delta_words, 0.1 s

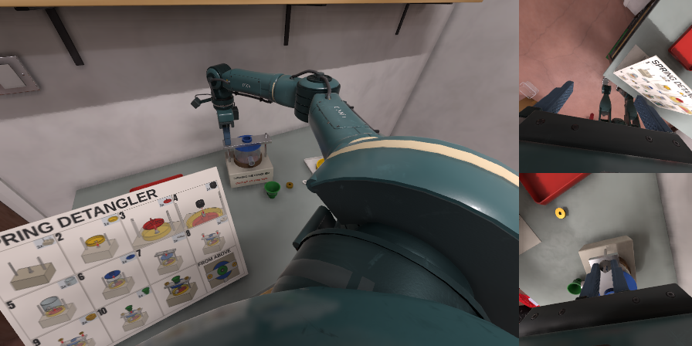R -115 375 606, -1 100 0, -24 0 97, 20. L -482 161 9, 0 100 0, 63 0 78, 110. Base. Head -51 41. Camera 551, 0 66 75, 100 0 0

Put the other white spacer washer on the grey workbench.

R right 0 tipaway 0 close 5 B500500500 E501500
